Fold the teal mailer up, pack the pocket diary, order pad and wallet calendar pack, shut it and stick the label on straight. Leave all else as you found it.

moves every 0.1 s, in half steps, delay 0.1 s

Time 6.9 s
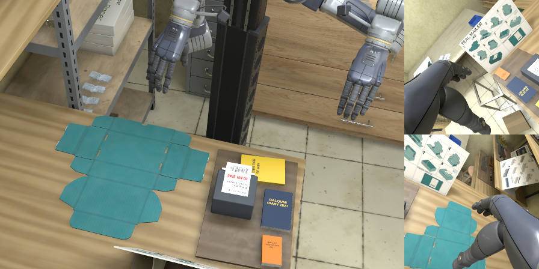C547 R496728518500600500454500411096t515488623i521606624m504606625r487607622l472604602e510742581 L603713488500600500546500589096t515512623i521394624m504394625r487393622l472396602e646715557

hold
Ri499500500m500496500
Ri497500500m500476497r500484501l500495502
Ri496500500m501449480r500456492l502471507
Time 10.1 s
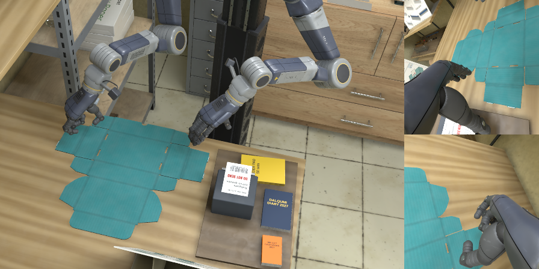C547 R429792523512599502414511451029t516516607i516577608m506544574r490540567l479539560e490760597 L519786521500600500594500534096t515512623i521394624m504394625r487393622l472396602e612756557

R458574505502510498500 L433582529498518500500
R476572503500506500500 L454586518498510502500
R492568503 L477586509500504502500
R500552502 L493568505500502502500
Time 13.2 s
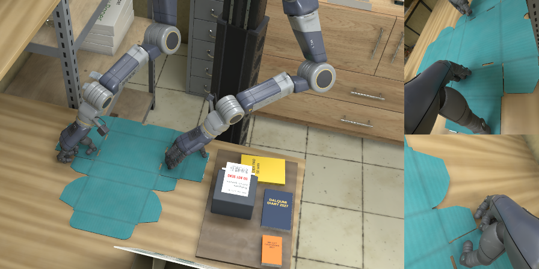C547 R424824524513599502411512456029t516516607i516577607m506544574r490540567l479539560e486761598 L508820525497600499597503525096t515513623i521394624m504395625r487393622l472396602e604761562

R510502499 Lt501499501m499495502
hold
R506504497 Lm499494501
Lt501498501m499493500
Ri500498500
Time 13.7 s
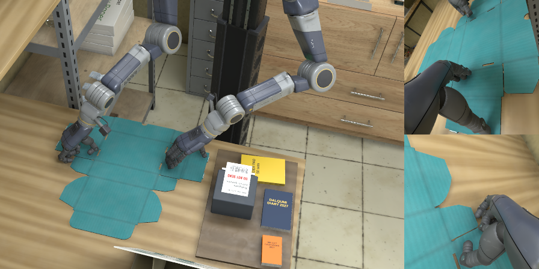C547 R425824524512599501411512456030t516516607i516580608m506544574r490540567l479539560e486761599 L508820525496600498597504525096t515513623i521394624m504396626r487393622l472396602e605761562

R506496497i500497500
R506488497502498498500 Lm499492499
R510476497501498496500i501495499
R515466494501498494500 Lm499491499
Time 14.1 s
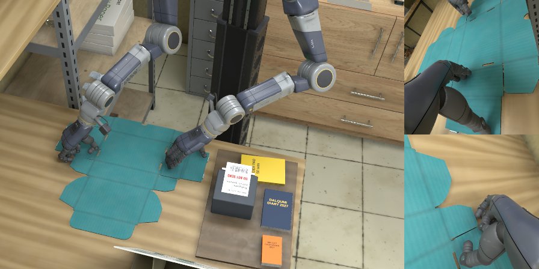C547 R426821524514599502411513456031t516516607i515581609m506544574r490540567l479539560e486761599 L508820525497600498597504525096t515513623i521394624m504395626r487393622l472396602e605761562

R523460493503498494500i501493498
R533456490503498494500i501492498
R545462488503498492500i501491498e519494489 Lt500497501
R551474487505496491500i501491499 Lm499493500
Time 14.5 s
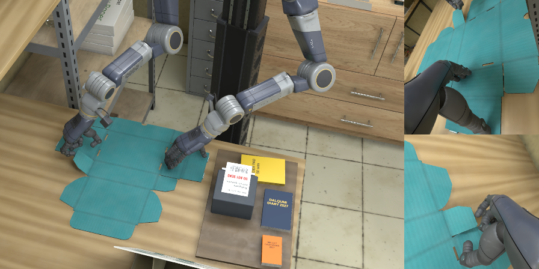C547 R431811522518598503412517456030t516516607i516578607m506544574r490540567l479539560e489760597 L508820525497600498597503525096t515513623i521394624m504393625r487393622l472396602e605761562

R551486489505490495500
R549496492502484498500
R550506494502476498500i500499500 Lm499495500
R548516494502472500500i500501500 Lm499496500
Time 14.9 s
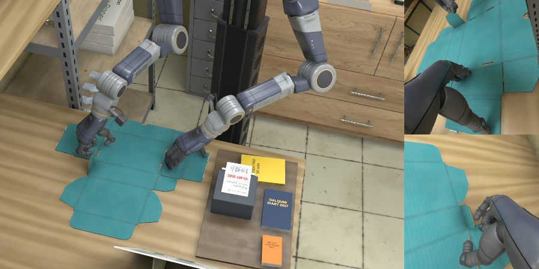C547 R443810520519598508418520447027t516516607i517573607m506544574r490540567l479539560e492761599 L508820525497600499597503525096t515512623i521394624m504391625r487393622l472396602e605761562

R542530495500470502500 Lm499497500
R534540498500470502500i500502501
R524540497500478500500i500502501 Lm499498500
R514534498500486498500i499503501 Lm499499501
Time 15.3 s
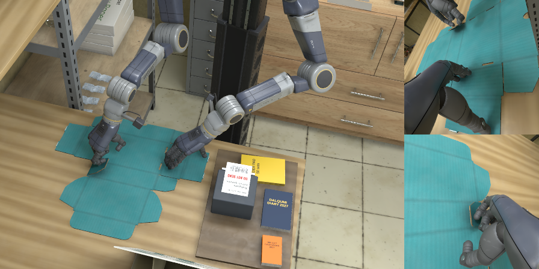C547 R450818519516598512430520431028t516516607i517575607m506544574r490540567l479539560e492763603 L508820525498600499597503525096t515512623i521394624m504390625r487393622l472396602e604761562

R506520499 Lm500500501
Ri499503500
Ri500502500 Lm500501501
hold
hold
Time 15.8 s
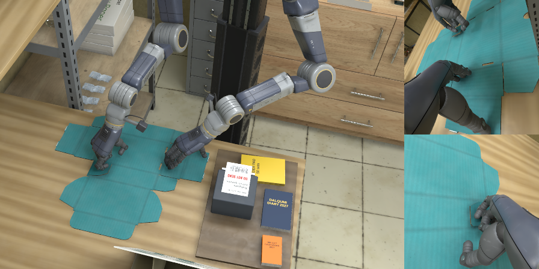C547 R451820519516598512433520429029t516516607i516578607m506544574r490540567l479539560e492763603 L508820525498600499597503525096t515513623i521394624m504391625r487393622l472396602e604761562

Lm500502501
hold
Lm500503502
hold
Lt499497501m500504502
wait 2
Lm500505502
R498498502 Lt499496501
R500486500
R502474500 Lm500505502
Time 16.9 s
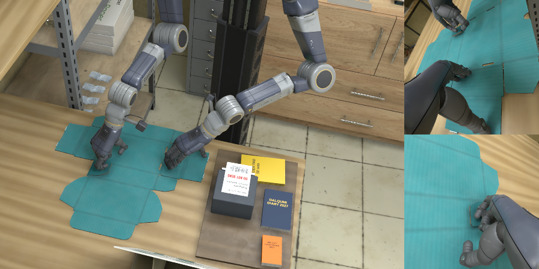C547 R451819519516598512432520429029t516516607i516578607m506544574r490540567l479539560e492763603 L507820525497600499597503525096t515513623i521394624m504392625r487393622l472396602e604761562

R504458499i499500501 Lm500506502
R504446499
R506436499i500499500 Lt500495502
R506434499 Lm500507502
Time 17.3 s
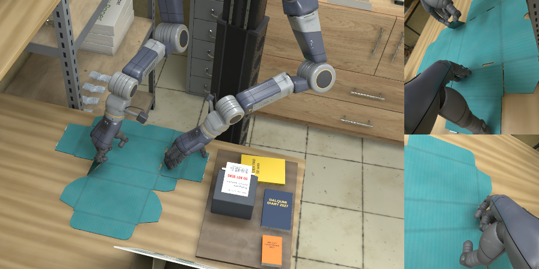C547 R452807519516598512432520429029t516516607i516578608m506544574r490540567l479539560e493762602 L507820525497600499597503525096t515513623i521394624m504392625r487393622l472396602e604761562

R504448499
R502464500 Lt499494502
R502482500 Lm500508503
hold
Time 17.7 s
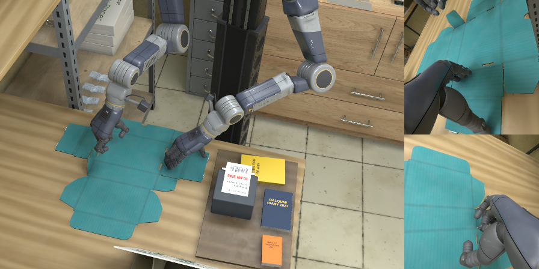C547 R453799519516598512433520429029t516516607i516577608m506544574r490540567l479539560e493761601 L507820525497600499597503525096t515513623i521394624m504392625r487393622l472396602e604761562

hold
R498500500 Lm500509502
hold
hold
R498502500 Lm500509502
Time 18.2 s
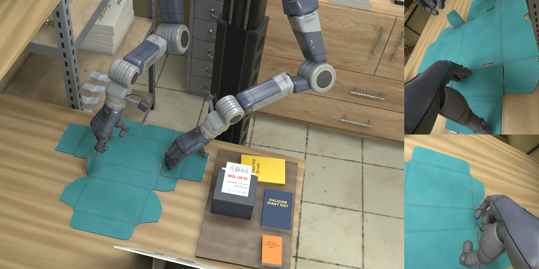C547 R453799519516598512433520429029t516516607i516577608m506544574r490540567l479539560e493761600 L507820525497600498597503525096t515513623i521394624m504393625r487393622l472396602e604761562

hold
Lt500493502
Lm500510502
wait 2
R506496499498492502500
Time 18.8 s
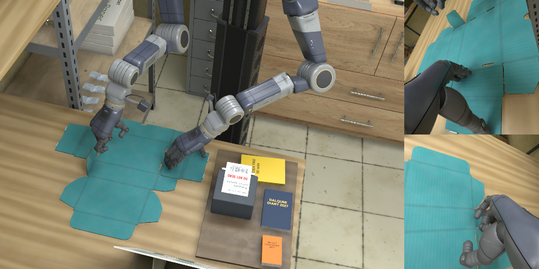C547 R453799518516598512433520429029t516516607i516577608m506544574r490540567l479539560e493761600 L507820525497600498597503525096t515513623i521394624m504393625r487393622l472396602e604761562

R516492496496480502500
R535496487492458501500 Lt500493502m500510502
R552506481488436502500 Lm500511502
R564514480488422504500e500508518
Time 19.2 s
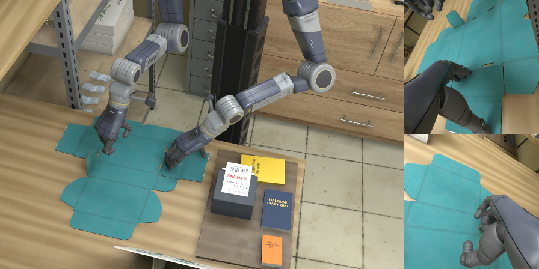C547 R460799516511599511457515411029t516516607i516577608m506544574r490540567l479539560e493763604 L507820525497600498597503525096t515513623i521394624m504393625r487393622l472396602e604761562

R570514477489416506500
R574516476491414507500 Lm501511502
R572518477493412507500 Lt500492502
R572516477495412507500
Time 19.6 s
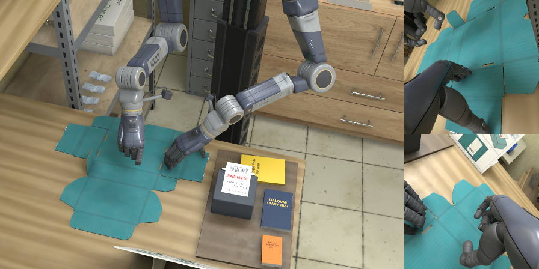C547 R475802510499600508521508403029t516516607i516577608m506544574r490540567l479539560e492763603 L507820525497600498597503525096t515513623i521394624m504393625r487393622l472396602e604761562

R572514477497412506500 Lm501512502
R570516477501414508500 Lt500492502
R566518477503420510500
R550526483503438508500 Lt500492502
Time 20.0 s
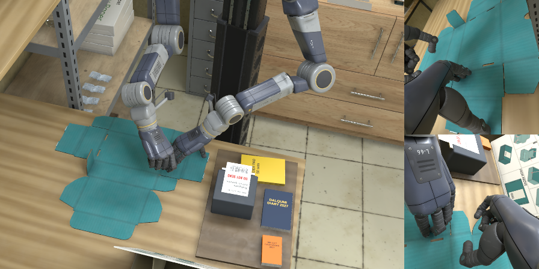C547 R491806505488599504575512435029t516516607i516577608m506544574r490540567l479539560e489757592 L507820525497600498597503525096t515512623i521394624m504393625r487393622l472396602e604761562

R533538490502458504500
R518554496500478502500 Lt500491502m500513502
R504562499500492500500
R500552502
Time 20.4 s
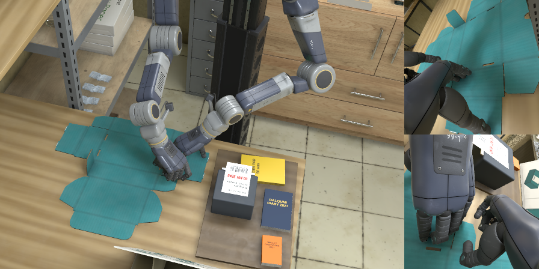C547 R495818503485599503587515453029t516516607i516577608m506544574r490540567l479539560e488752586 L507820525497600499597503525096t515512623i521394624m504392625r487393622l472396602e604761562

R500534500
R500524500 Lt500491502m500514502
R498520500
R498512502 Lt500492502
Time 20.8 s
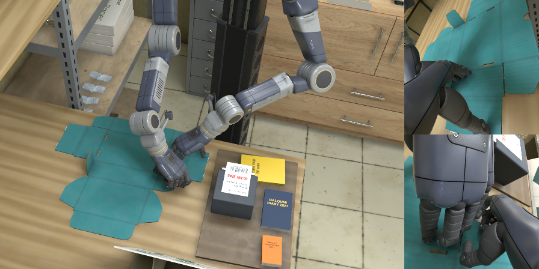C547 R495824503486599503587514452029t516516607i516577607m506544574r490540567l479539560e487751584 L507820525497600499597503525096t515511623i521394624m504393625r487393622l472396602e604761562

R498506502 Lt500493502
Ri500501501 Lt500494501
Lt500495501
Lt501496500m501515502
Ri499502502
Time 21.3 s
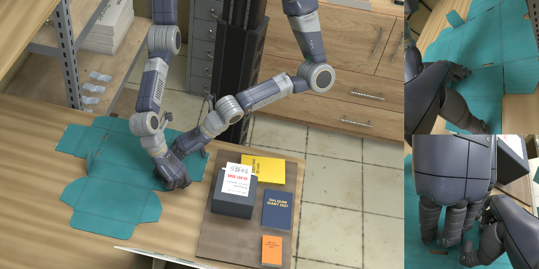C547 R495824503486599502587513452029t516516607i516576607m506544574r490540567l479539560e487751584 L507820525497600499597503525096t515512623i521394624m504393625r487393622l472396602e604761562

hold
Lt500496501
Ri499503502
R497504504 Lm500515503
R493504505500500502500
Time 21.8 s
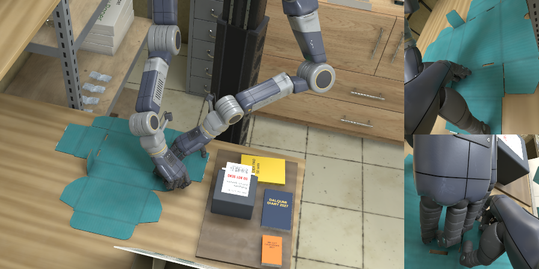C547 R495824503486599502587513452029t516516607i516577607m506544574r490540567l479539560e487751584 L507820525497600499597503525096t515512622i521394624m504394625r487393622l472396602e604761562

R490504503 Lt501496501
R488504504
R489504506
hold
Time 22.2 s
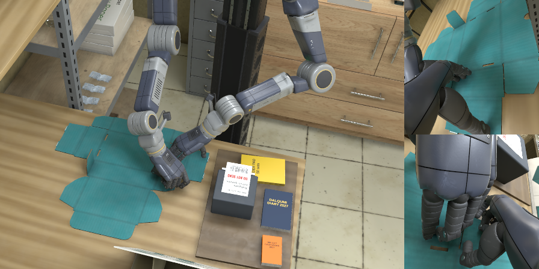C547 R494824503486599502587513453030t516516607i516580608m506544574r490540567l479539560e487751585 L507820525497600499597503525096t515512622i521394624m504394625r487393622l472396602e604761562

hold
R494506503i500499501
R494502503i500498501
R492496503
R492488503502500504500i500497500 Lm501514502
R490478503i500495499
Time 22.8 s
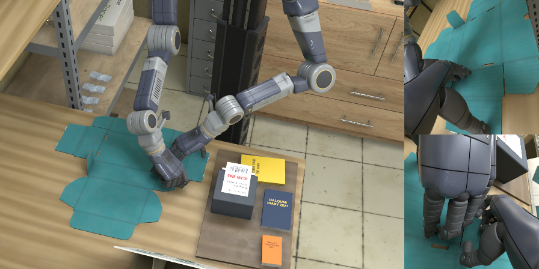C547 R493823503485599502587514453031t516516607i516581609m506544574r490540567l479539560e487752585 L507820525497600499597503525096t515512622i521394624m504394625r487393622l472396602e604761562

R484468504503500506500
R477460507503502506500i500493498e504502501
R469460508503502506500
R461466511503502508500i501491498
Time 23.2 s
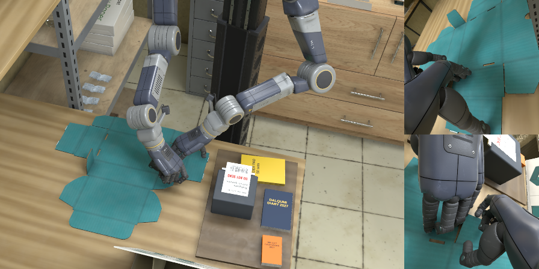C547 R491815504482598503587517453031t516516607i516581608m506544574r490540567l479539560e488752586 L507820524497600499597503525096t515511623i521394624m505394625r487393622l472396602e604761561

R453474512505502507500 Lm499513502
R449486515505500505500i501493499
R446498517505500505500i500495500
R446508519i500498502
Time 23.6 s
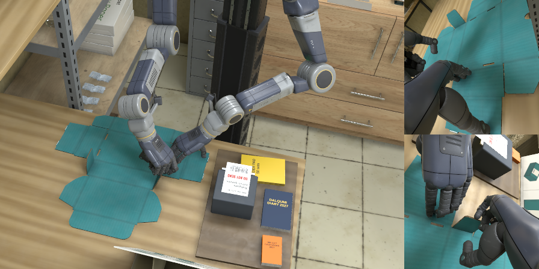C547 R482809505479598505586521453027t516516607i517573605m506544574r490540567l479539560e485752586 L507820525497600499597503525096t515511622i521394624m504395625r487393622l472396602e604761561

R450512517i499500502
R455516514i499501502 Lm500512502
R461526511i499502501 Lm500511502
R465534509i499502500 Lt502497501
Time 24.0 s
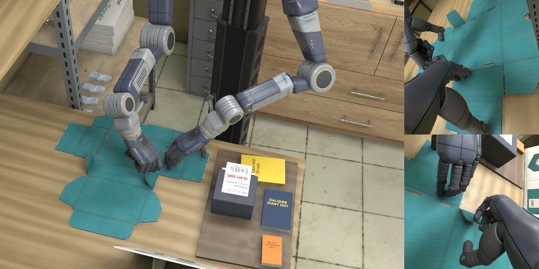C547 R471812509478597506585523453027t516516607i516574608m506544574r490540567l479539560e481753587 L507820525497600498597503525096t515511622i521394624m504395625r487393622l472396602e604761562

R472534506i499502500
R482532504i499502500 Lm499510502
R490522503i499502500
R496510502
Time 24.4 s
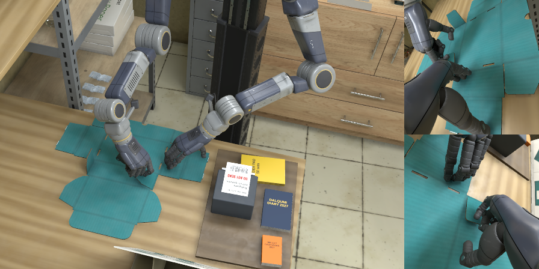C547 R466820510478597506585523453029t516516607i516576608m506544574r490540567l479539560e478752586 L507820525497600498597503525096t515512622i521394624m504395625r487393622l472396602e604761562

Ri499502500 Lt502496501m500509502
Lm500509502
Lt503497501
Lm500509502
hold
Lm499508502
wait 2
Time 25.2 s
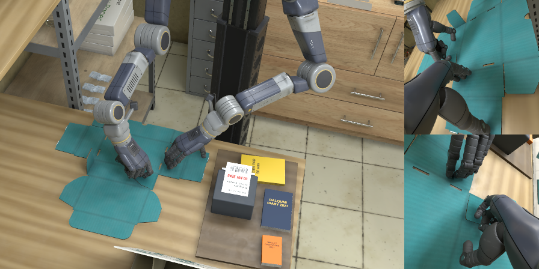C547 R466820510477597506585523453030t516516607i516578608m506544574r490540567l479539560e478752586 L507820525497600498597503525096t515511623i521394624m504395625r487393622l472396602e604761562

Ri500500499 Lm499507502
hold
hold
Ri500499500
R500492500 Lm499506502
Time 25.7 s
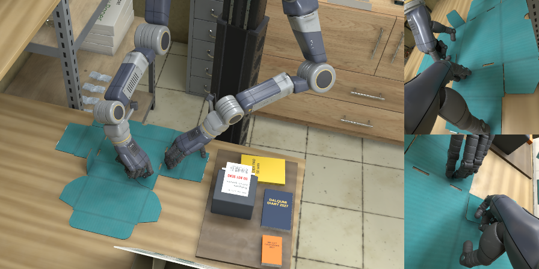C547 R466820510477597506585523453029t516516607i516578607m506544574r490540567l479539560e478752586 L507820525497600498597503525096t515511623i521394624m504395625r487393622l472396602e604761561

R498480502
R496466502 Lt503497500
R496452502i499500501
R494440501i500500501
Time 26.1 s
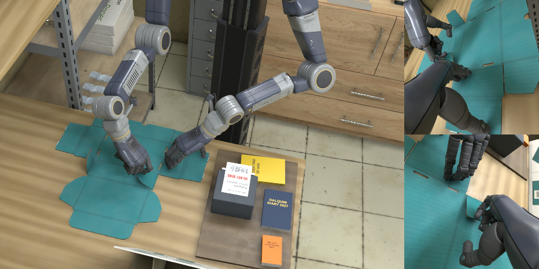C547 R465813510477597506585523453029t516516607i516577607m506544574r490540567l479539560e479753587 L507820525497600498597503525096t515510623i521394624m504394625r487393622l472396602e604761562

R492434501 Lt504498501m499506502
R494440501
R494456503
R496474502
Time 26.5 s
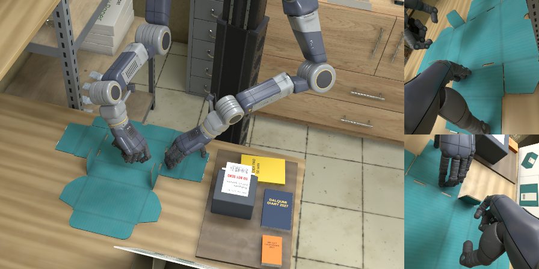C547 R464800510477597506585523453029t516516607i516577608m506544574r490540567l479539560e479752587 L507820525497600498597503525096t515511623i521394624m504395626r487393622l472396602e604761561

Lm499505501
R500498500
Lt503498500
Lm499504502
Lt503497501
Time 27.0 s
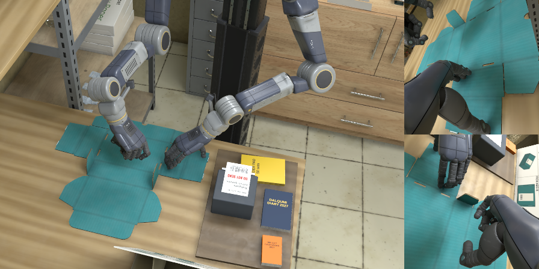C547 R464799510477597506585523453029t516516607i516577608m506544574r490540567l479539560e478752586 L507820525498600499597503525096t515511623i521394624m504394625r487393622l472396602e604761561

Lt504498500
R502500500
Lt503498500
hold
hold
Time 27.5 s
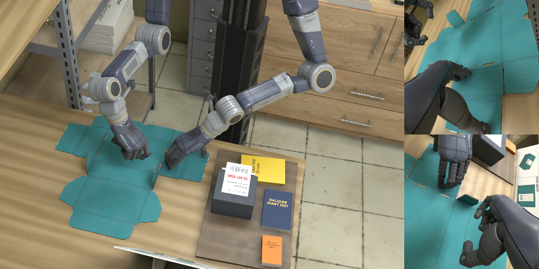C547 R464799510477597506585523453029t516516607i516577608m506544574r490540567l479539560e478752586 L507820525497600499597503525096t516510622i521394624m504394625r487393622l472396602e604761561

R498500502
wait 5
Ri500501501
Rt502496507i500506509m500500510r500499503
Rt502488515i501516516m499508530r499500521l501497511 Lt502498501m499504502
Rt500478516i502521515m498536547r497523548l499508536
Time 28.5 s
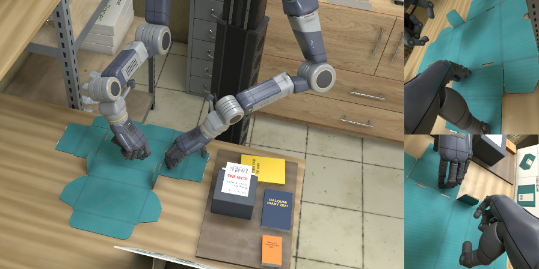C547 R464799511477597506585523453037t517512614i516585618m506543586r490538572l479538562e478752586 L507820525497600499597503525096t516510622i521394624m504394625r487393622l472396602e604761561

Rt498477509i504520507m498559540r496550551l494538547
Rt499485502i505511501m499553520r498565532l491566530 Lm499504501
Rt499494499i503505499m500528504l493557508 Lm499503501
Rt499497499m500511499r501518499l499526496
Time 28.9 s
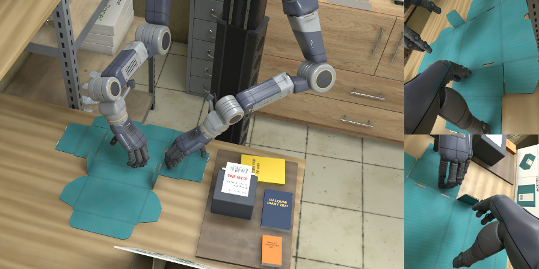C547 R464799511477597506585523453096t516490624i521605624m504602626r487600623l471595607e478752586 L507820525497600499597503525096t516511623i521394624m504394625r487393622l472396602e604761561

Rr500507498l501509495
hold
Rr500504499l499506497
hold
